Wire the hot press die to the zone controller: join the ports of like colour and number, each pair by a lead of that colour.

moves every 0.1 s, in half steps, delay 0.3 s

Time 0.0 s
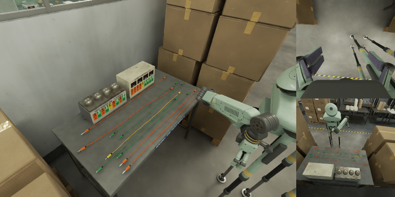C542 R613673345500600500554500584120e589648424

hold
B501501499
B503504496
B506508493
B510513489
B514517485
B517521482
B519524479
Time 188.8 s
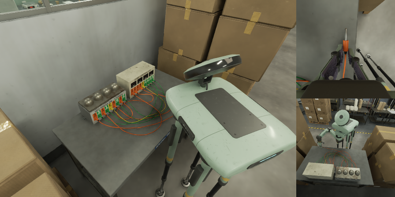C542 R608726512506600508577500436014e655675433

R404484505498462501500
R397492503500462500500
R399494503501462502500e475486572
R397494503501462502500
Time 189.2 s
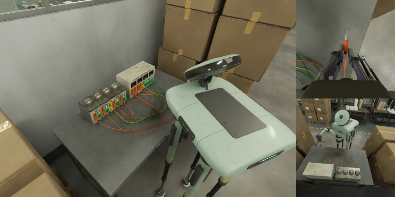C542 R595715513504600509591500458013e653670440

R397496505501462502500
R399498505501462502500
R399498505500462500500e451488583
R399500503500462500500e447486580
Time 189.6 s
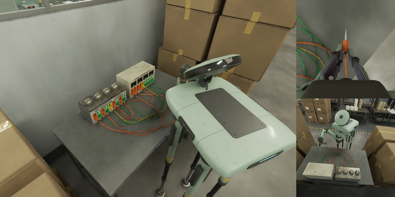C542 R573714514502600510599500485013e647667456

R395500504501462502500e440490580
R397500505501462502500e437494577
R399502505501462502500e432494572
R397502503501462502500
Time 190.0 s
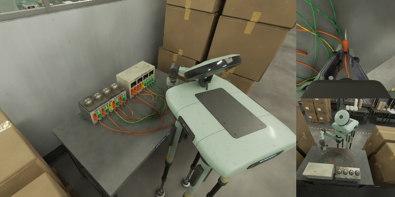C542 R551714514499600510599500513013e637665474

R397502503501462502500
R397502505500462500500
R400504507500462500500e414502556
R402506508501462502500e418502547
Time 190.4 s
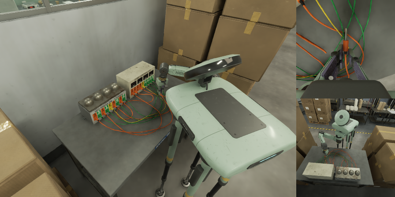C542 R530714515496600509592500540013e622663489

R406514513501462502500
R414522519501464502500
R438528522501472502500
R461528522502480501500
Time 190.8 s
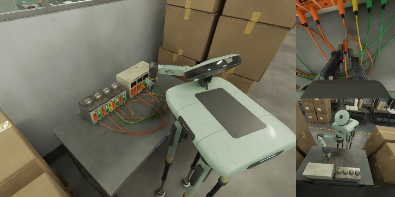C542 R508715516494600507577500564013e604664502

R483518513
hold
R500500500500500500500
hold
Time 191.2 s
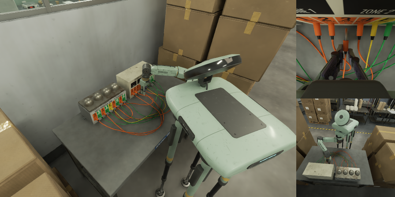C542 R496721520493600506563500577013e591668508

hold
R497498505
R492496509
R483498513
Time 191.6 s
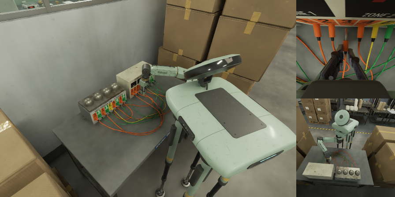C542 R496721520493600506563500578013e590669508

R477500519501500502500e480496504
R475502522504500505500
R477500521509500510500
R477500521510500512500
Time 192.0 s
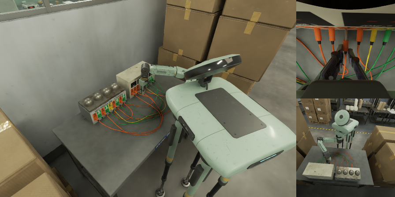C542 R494721522493600506563500578014e588669509

R477498521
R475498522507502508500
R480498518
hold
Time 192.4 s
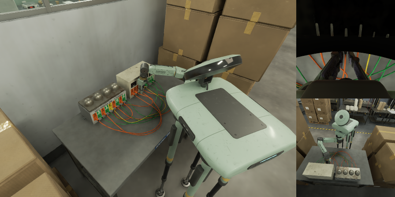C542 R490721525489599508563500578014e586669509

R487498512
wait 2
R495498506
R504498499
R503498497
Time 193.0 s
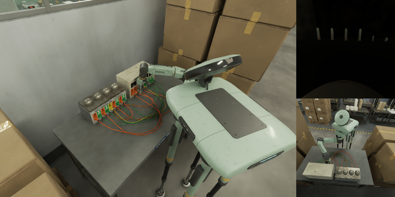C542 R489721526488599509563500578013e585670510

R503498497
hold
hold
R500500500
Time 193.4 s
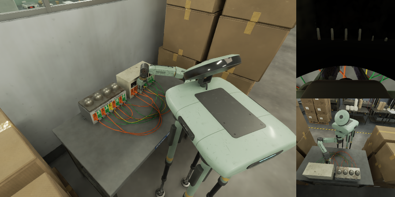C542 R489721526486598511563500578014e587670510

hold
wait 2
R502500499500500500511
hold
hold
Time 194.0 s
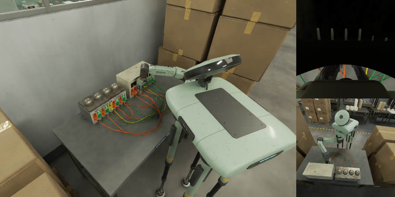C542 R489721526486598511563500578013e587670510

hold
R502494499
R505478496
R513460486
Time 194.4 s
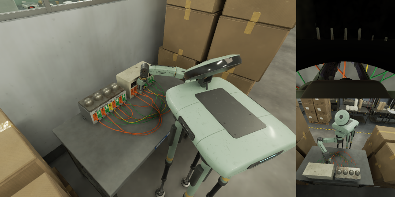C542 R489721526486598511563500578025e587670509

R528442467
R540436444499500498540e535460477
R544442422497502497540e536460475
R544452408496502495540e534464475
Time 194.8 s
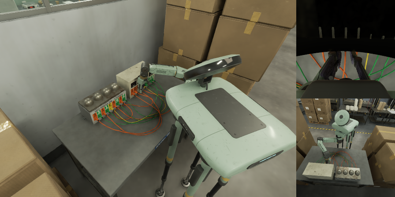C542 R490717525486598511563500578025e588669509

R541460407496500495540e531470476
R540462403496500495540e527472478
R539464405497502497540e523474479
R535466415497502497536e519474480
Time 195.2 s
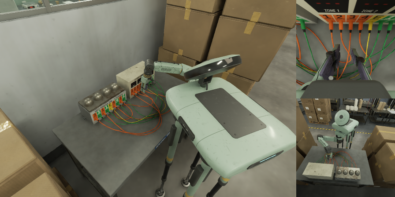C542 R499705510487599510564500577036e596661504

R528476438495502497500e512480484
R516486462495500497500
R508496483
hold
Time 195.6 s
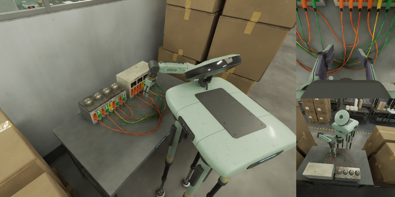C542 R508697491489599510564499577072e601655499

R499500498
hold
hold
hold
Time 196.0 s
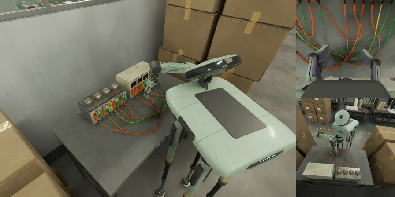C542 R510695486491599508564500577090e602654498

hold
hold
hold
hold
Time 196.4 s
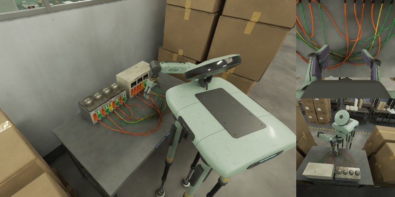C542 R510695486491599508564500577090e602654498

hold
hold
hold
hold
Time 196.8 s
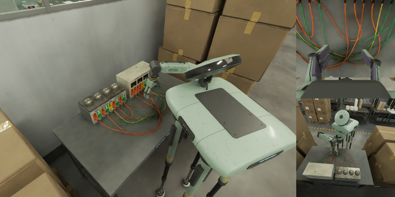C542 R510695486491599508564500577090e602654498

done
